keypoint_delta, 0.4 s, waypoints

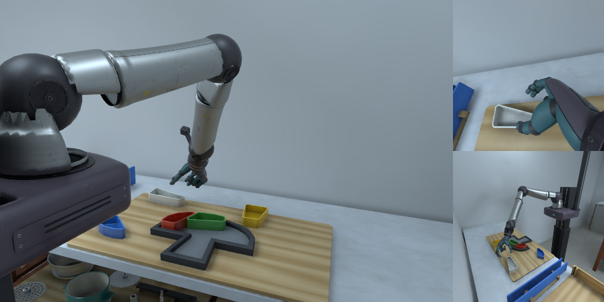R -147 407 1103, -66 71 26, 56 24 79, 65, tips 15 7 124, 24 87 125, 6 87 125, -10 40 66, -21 39 60. Base. Camera 501, 1 25 97, 100 -3 0

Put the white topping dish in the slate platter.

R500506501498498501498498501t500500500i500501500m500500500r500500500l500500500 B500500500
